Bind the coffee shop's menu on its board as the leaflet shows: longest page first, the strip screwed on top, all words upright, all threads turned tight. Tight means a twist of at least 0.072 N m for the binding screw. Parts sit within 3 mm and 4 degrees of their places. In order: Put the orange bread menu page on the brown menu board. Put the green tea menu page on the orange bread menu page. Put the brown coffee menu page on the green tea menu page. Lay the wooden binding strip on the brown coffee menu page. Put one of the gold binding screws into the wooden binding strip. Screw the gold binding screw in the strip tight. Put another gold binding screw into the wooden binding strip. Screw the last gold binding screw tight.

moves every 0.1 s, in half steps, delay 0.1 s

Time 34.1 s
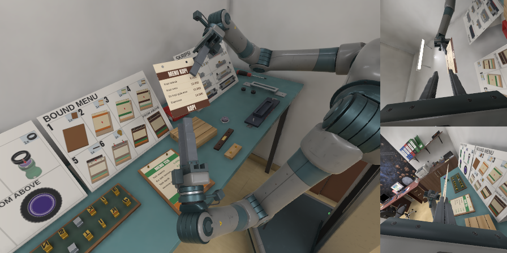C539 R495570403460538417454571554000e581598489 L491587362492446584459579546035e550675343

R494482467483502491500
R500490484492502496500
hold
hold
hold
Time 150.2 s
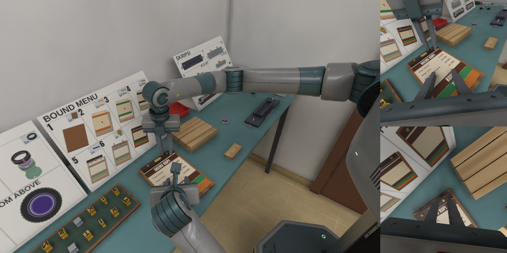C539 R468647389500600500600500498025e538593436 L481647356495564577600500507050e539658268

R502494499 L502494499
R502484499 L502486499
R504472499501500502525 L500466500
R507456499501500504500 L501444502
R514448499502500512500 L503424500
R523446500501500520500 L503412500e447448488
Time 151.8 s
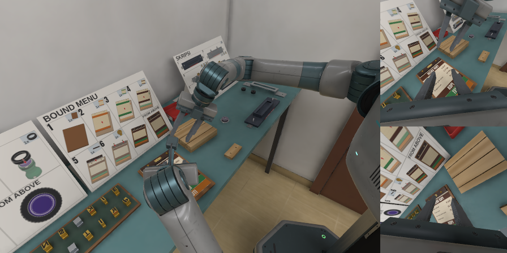C539 R483626389453588501588547498050e554591458 L481626357495564577600500506050e527645266

hold
hold
hold
hold
hold
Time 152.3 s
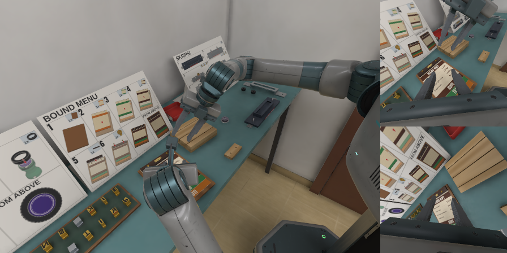C539 R484625389450586501586550498050e555592459 L481626357495564577600500506050e527645266

hold
hold
hold
hold
hold
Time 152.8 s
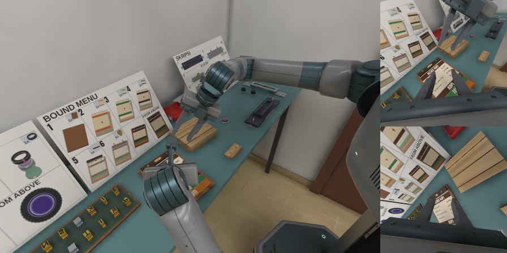C539 R484625389450586501586550498050e555592459 L481626357495564577600500506050e527645266

done
